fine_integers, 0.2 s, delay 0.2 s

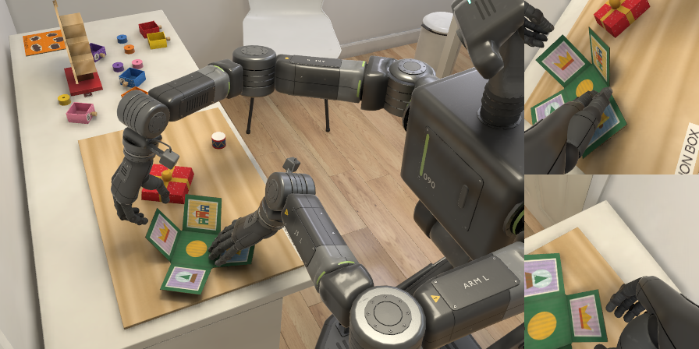R 601 -252 911, -36 -10 -93, 90 24 -37, 44, tips 15 17 124, 21 76 125, 4 77 125, -12 77 122, -28 79 110. L 409 -128 825, -22 11 -97, -81 54 25, 29, tips 55 -104 74, 27 -143 97, 4 -153 102, -17 -145 97, -39 -120 88. Base. Camera 656 468 1664, -28 -67 -69, -93 37 1
60136,-25160,91076,-17465,-22847,4424,4433,1527,1710,12412,2117,7606,12538,383,7680,12536,-1245,7682,12188,-2765,7875,10953,40905,-12762,82535,14081,-26277,-3049,2908,5533,-10417,7427,2669,-14322,9670,421,-15328,10165,-1726,-14474,9744,-3935,-12044,8841,0,0,0

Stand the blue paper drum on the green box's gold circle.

54679,-31856,92460,-16024,-24446,3874,4430,1543,1734,12411,2112,7543,12519,387,7685,12532,-1242,7624,12184,-2754,7875,10954,40776,-12778,83104,14013,-26201,-3203,2810,5534,-10444,7436,2669,-14325,9664,370,-15020,10574,-1722,-14489,9727,-4001,-12299,8502,-24,-8,1
